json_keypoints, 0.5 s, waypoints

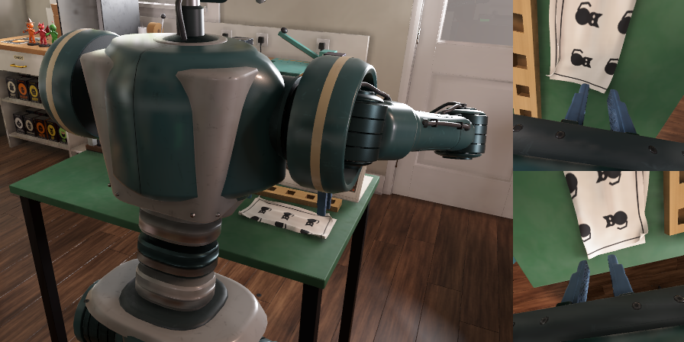R 445 -101 81, 2 0 -100, 100 0 2, 28. L 447 102 78, 5 0 -100, -100 0 -5, 28. Base. Camera -523 -363 634, 82 38 -42, 43 -90 2
{"right": {"points": [442.5, -100.7, 200.8, 421.0, -100.9, 80.4, 468.9, -101.2, 81.3]}, "left": {"points": [441.1, 101.6, 198.0, 422.7, 101.9, 77.0, 470.7, 102.0, 79.3]}, "base": [0.0, 0.0, 0.000]}

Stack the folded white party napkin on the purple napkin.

{"right": {"points": [442.5, -100.3, 200.8, 421.0, -100.6, 80.4, 469.0, -100.8, 81.3]}, "left": {"points": [441.1, 102.0, 198.0, 422.8, 102.2, 77.0, 470.8, 102.4, 79.2]}, "base": [-0.8, -15.0, 0.000]}
